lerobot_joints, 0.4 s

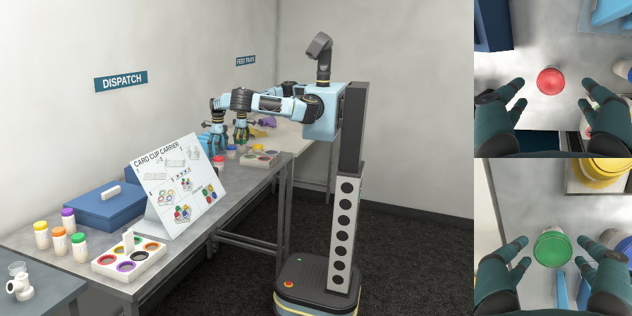R joints 88 37 -99 86 -91 80 140, 528 -173 920, 0 0 -100, 2 100 0, 71, tips 19 -44 131, 19 43 131, -19 44 131, -19 -44 131. L joints 103 33 -112 87 -78 76 -41, 524 149 966, 0 0 -100, -3 -100 0, 84, tips 19 50 131, 19 -50 131, -19 -50 131, -19 49 131. Torso joints 721. Base. Camera -246 1768 1530, 36 -87 -32, -92 -38 0
{"right_j1.pos": 87.7, "right_j2.pos": 37.2, "right_j3.pos": -98.6, "right_j4.pos": 85.8, "right_j5.pos": -91.4, "right_j6.pos": 79.7, "right_j7.pos": 140.3, "right_grip.pos": 64, "right_thumb_x.pos": 18.6, "right_thumb_y.pos": -43.8, "right_thumb_z.pos": 130.8, "right_index_x.pos": 18.6, "right_index_y.pos": 43.4, "right_index_z.pos": 131.0, "right_middle_x.pos": -18.6, "right_middle_y.pos": 43.6, "right_middle_z.pos": 130.9, "right_ring_x.pos": -18.6, "right_ring_y.pos": -43.6, "right_ring_z.pos": 130.9, "left_j1.pos": 103.4, "left_j2.pos": 32.6, "left_j3.pos": -112.1, "left_j4.pos": 87.0, "left_j5.pos": -77.5, "left_j6.pos": 75.9, "left_j7.pos": -40.8, "left_grip.pos": 75, "left_thumb_x.pos": 18.9, "left_thumb_y.pos": 50.2, "left_thumb_z.pos": 131.1, "left_index_x.pos": 18.6, "left_index_y.pos": -49.6, "left_index_z.pos": 130.9, "left_middle_x.pos": -18.6, "left_middle_y.pos": -50.1, "left_middle_z.pos": 131.0, "left_ring_x.pos": -18.6, "left_ring_y.pos": 49.5, "left_ring_z.pos": 131.0, "t1.pos": 720.9, "forward.pos": 0.0, "left.pos": 0.0, "turn_left.pos": 0.0}

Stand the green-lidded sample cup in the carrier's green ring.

{"right_j1.pos": 87.7, "right_j2.pos": 37.2, "right_j3.pos": -98.6, "right_j4.pos": 85.8, "right_j5.pos": -91.4, "right_j6.pos": 79.7, "right_j7.pos": 140.2, "right_grip.pos": 64, "right_thumb_x.pos": 18.6, "right_thumb_y.pos": -44.1, "right_thumb_z.pos": 131.3, "right_index_x.pos": 18.6, "right_index_y.pos": 43.8, "right_index_z.pos": 131.0, "right_middle_x.pos": -18.6, "right_middle_y.pos": 44.0, "right_middle_z.pos": 130.9, "right_ring_x.pos": -18.6, "right_ring_y.pos": -44.0, "right_ring_z.pos": 130.8, "left_j1.pos": 102.7, "left_j2.pos": 32.6, "left_j3.pos": -112.5, "left_j4.pos": 86.7, "left_j5.pos": -78.2, "left_j6.pos": 75.1, "left_j7.pos": -41.0, "left_grip.pos": 75, "left_thumb_x.pos": 18.9, "left_thumb_y.pos": 50.4, "left_thumb_z.pos": 131.1, "left_index_x.pos": 18.6, "left_index_y.pos": -50.0, "left_index_z.pos": 130.8, "left_middle_x.pos": -18.6, "left_middle_y.pos": -50.0, "left_middle_z.pos": 130.7, "left_ring_x.pos": -18.6, "left_ring_y.pos": 49.9, "left_ring_z.pos": 130.9, "t1.pos": 720.9, "forward.pos": 0.0, "left.pos": -0.1, "turn_left.pos": 0.0}
